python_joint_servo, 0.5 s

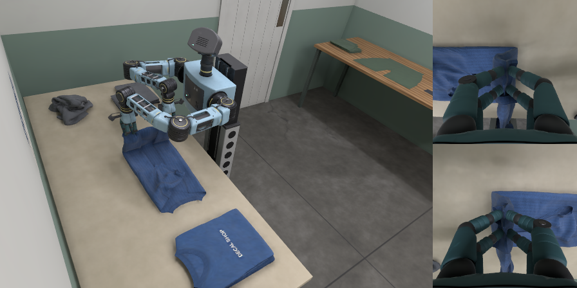R joints 90 17 -81 126 95 -98 19, 270 2 173, 0 0 -100, -2 100 0, 1, tips 19 -11 129, 19 7 128, -19 8 129, -19 -9 129. L joints 88 13 -80 83 -93 100 -20, 482 2 172, 0 0 -100, 2 -100 0, 2, tips 18 11 129, 19 -7 127, -19 -8 128, -19 9 128. Torso joints 659. Base. Camera 854 1190 1148, -48 -60 -64, -84 54 12
right.servo_j([1.570, 0.298, -1.407, 2.207, 1.661, -1.702, 0.325])
right.gripper.move(0.001)
right.move_thumb(0.019, -0.011, 0.129)
right.move_index(0.019, 0.007, 0.128)
right.move_middle(-0.019, 0.008, 0.129)
right.move_ring(-0.019, -0.009, 0.129)
left.servo_j([1.542, 0.234, -1.389, 1.443, -1.628, 1.740, -0.349])
left.gripper.move(0.002)
left.move_thumb(0.018, 0.011, 0.129)
left.move_index(0.019, -0.007, 0.127)
left.move_middle(-0.019, -0.008, 0.128)
left.move_ring(-0.019, 0.009, 0.128)
torso.move(0.659)
base.move(0.000, 0.000, 0.000)

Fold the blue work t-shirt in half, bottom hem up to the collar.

right.servo_j([1.570, 0.305, -1.406, 2.212, 1.662, -1.702, 0.324])
right.gripper.move(0.000)
right.move_thumb(0.019, 0.016, 0.112)
right.move_index(0.019, -0.029, 0.098)
right.move_middle(-0.019, -0.030, 0.098)
right.move_ring(-0.019, 0.029, 0.098)
left.servo_j([1.543, 0.229, -1.390, 1.438, -1.629, 1.741, -0.348])
left.gripper.move(0.000)
left.move_thumb(0.019, -0.016, 0.112)
left.move_index(0.019, 0.029, 0.098)
left.move_middle(-0.019, 0.029, 0.098)
left.move_ring(-0.019, -0.029, 0.098)
base.move(-0.001, 0.139, 0.000)
